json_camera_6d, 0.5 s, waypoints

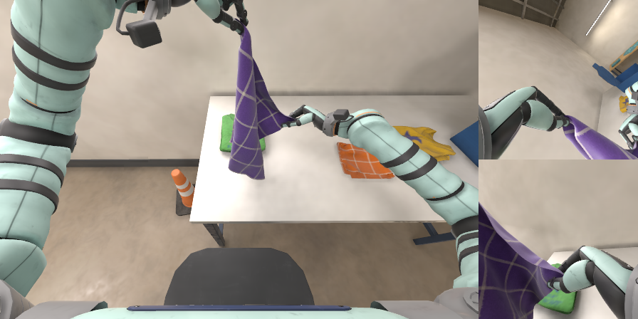R 138 -113 493, -89 27 38, -1 -83 55, 0, tips 12 31 105, 14 42 105, 6 38 53. L 1 -223 261, 57 13 81, -62 71 33, 0, tips 15 -34 105, 14 -44 106, 5 -38 53. Base. Head 0 48. Camera 564, 0 -58 -82
{"right": {"position": [0.138, -0.113, 0.493], "rotation": [-0.463, -0.485, -0.742, -0.013, -0.833, 0.552], "gripper": 0.000, "thumb": [0.012, 0.031, 0.105], "index": [0.014, 0.042, 0.105], "middle": [0.006, 0.038, 0.053]}, "left": {"position": [0.001, -0.223, 0.261], "rotation": [0.536, 0.692, -0.483, -0.623, 0.711, 0.328], "gripper": 0.000, "thumb": [0.015, -0.034, 0.105], "index": [0.014, -0.044, 0.106], "middle": [0.005, -0.038, 0.053]}, "base": [0.000, 0.000, 0.000], "head": [-0.001, 0.836]}

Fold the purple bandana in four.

{"right": {"position": [0.203, -0.121, 0.438], "rotation": [-0.695, -0.229, -0.681, -0.134, -0.890, 0.436], "gripper": 0.000, "thumb": [0.015, 0.057, 0.094], "index": [0.019, 0.019, 0.094], "middle": [0.006, 0.038, 0.053]}, "left": {"position": [-0.018, -0.204, 0.277], "rotation": [0.587, 0.661, -0.467, -0.623, 0.737, 0.260], "gripper": 0.000, "thumb": [0.015, -0.059, 0.094], "index": [0.019, -0.019, 0.094], "middle": [0.005, -0.038, 0.053]}, "base": [0.000, 0.000, 0.000], "head": [0.000, 0.836]}
